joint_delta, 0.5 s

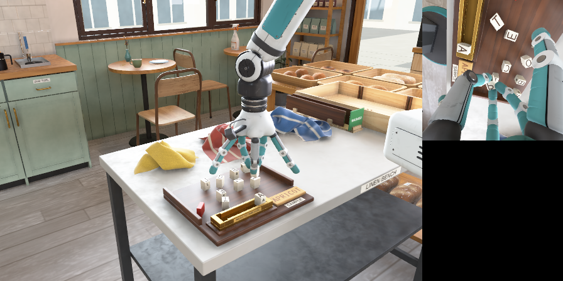R joints -35 41 107 -1 32 57, 481 289 87, 0 -1 -100, 93 -37 1, 16, tips 0 -17 147, 99 -33 139, 7 10 146, -11 15 148, -100 -32 140. Torso joints 794. Base. Camera -239 643 489, 87 -30 -39, -33 -94 -2

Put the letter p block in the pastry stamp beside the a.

R417466571491462119485t500506497i500500500m499499500r503493497l496499496 B500500500
